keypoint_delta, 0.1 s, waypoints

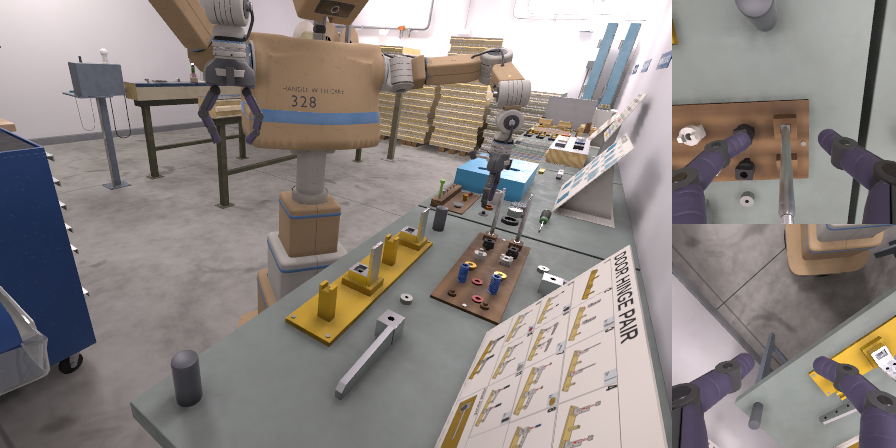R -201 164 747, 0 100 0, 97 0 25, 50, tips 0 -34 146, 0 33 147. L 493 356 1021, 0 100 0, 57 0 82, 58, tips 0 37 146, 0 -37 147. Base. Camera 1311, 3 42 91, 100 -8 0

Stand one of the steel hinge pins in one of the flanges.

R499500500505500501496500498t500499499i500500500 L502502500493500488507499508t500489500i500511500 B500500501
